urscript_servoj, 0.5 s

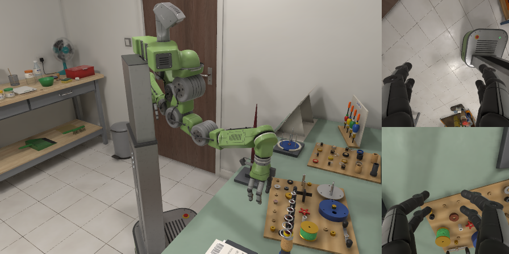R joints 66 -24 90 46 58 -146 -43, 243 -562 109, 0 0 -100, 81 58 0, 61, tips 18 -39 147, 18 39 146, -18 39 146, -18 -39 146. L joints 99 -54 88 81 114 155 105, 37 470 102, 0 0 -100, 0 -100 0, 126, tips 18 74 147, 18 -74 147, -18 -74 147, -18 74 147. Torso joints 687. Base. Camera -299 -1334 820, 29 86 -41, 94 -33 -3
servoj([1.1514, -0.4262, 1.5694, 0.8090, 1.0201, -2.5439, -0.7508]) # right
rq_move(131) # right
set_thumb([0.018, -0.039, 0.147]) # right
set_index([0.018, 0.039, 0.146]) # right
set_middle([-0.018, 0.039, 0.146]) # right
set_ring([-0.018, -0.039, 0.146]) # right
servoj([1.7287, -0.9368, 1.5290, 1.4215, 1.9855, 2.7058, 1.8288]) # left
rq_move(0) # left
set_thumb([0.018, 0.074, 0.147]) # left
set_index([0.018, -0.074, 0.147]) # left
set_middle([-0.018, -0.074, 0.147]) # left
set_ring([-0.018, 0.074, 0.147]) # left
set_torso([0.687])
set_base([0.000, 0.000, 0.0000])

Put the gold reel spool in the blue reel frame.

servoj([1.1506, -0.4276, 1.5696, 0.8109, 1.0191, -2.5434, -0.7508]) # right
rq_move(130) # right
servoj([1.7291, -0.9358, 1.5298, 1.4194, 1.9856, 2.7066, 1.8281]) # left
set_base([0.008, -0.021, -0.0150])
